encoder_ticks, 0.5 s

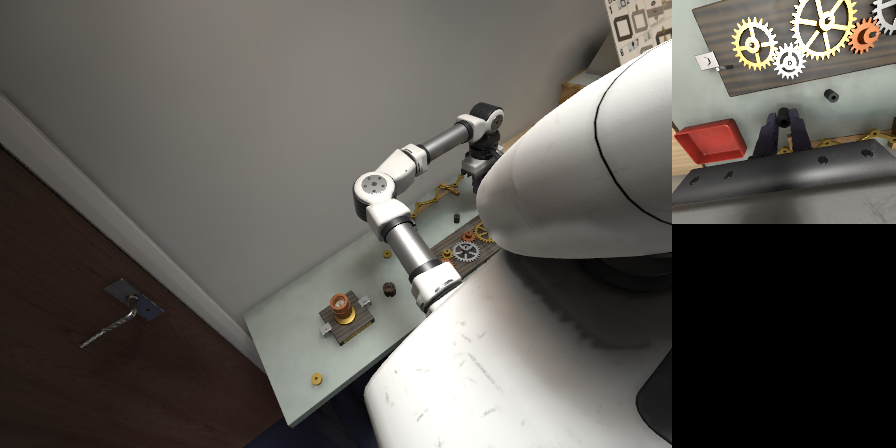R joints 6 103 91 90 77 89 87, 585 -434 87, 0 0 -100, 4 100 0, 17. Torso joints 507. Base. Camera 148 202 746, 68 -26 -68, -56 -79 -26
2116,3216,3080,3067,2924,3063,3037,17,507,0,0,2048

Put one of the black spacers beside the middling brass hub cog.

2244,3232,3080,3032,2909,3076,2949,0,507,0,0,2048
